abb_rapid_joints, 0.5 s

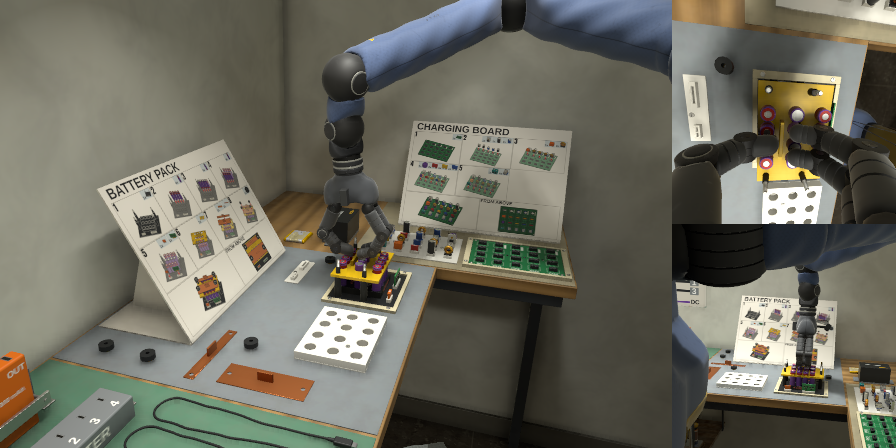R joints 109 48 -122 105 -74 13 -35, 707 -356 874, -12 0 -99, -99 1 12, 10, tips 0 -18 157, 15 15 160, -15 15 160. Torso joints 663. Base. Camera 459 615 1320, 27 -90 -35, -96 -30 1
MoveAbsJ [108.6,48.2,-122.2,105.1,-73.7,12.8,-35.4], vmax, fine, tool0;
g_MoveTo 10.1;
Set_thumb [0.0,-17.5,157.4];
Set_index [15.2,15.1,160.0];
Set_middle [-15.2,15.0,159.6];
Set_torso [663.2];
Set_base [0.0,0.0,0.0];

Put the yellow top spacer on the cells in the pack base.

MoveAbsJ [109.2,48.3,-121.9,105.2,-74.3,13.3,-35.4], vmax, fine, tool0;
g_MoveTo 13.4;
Set_thumb [0.0,-18.3,157.6];
Set_index [15.2,16.7,160.2];
Set_middle [-15.2,16.6,159.8];
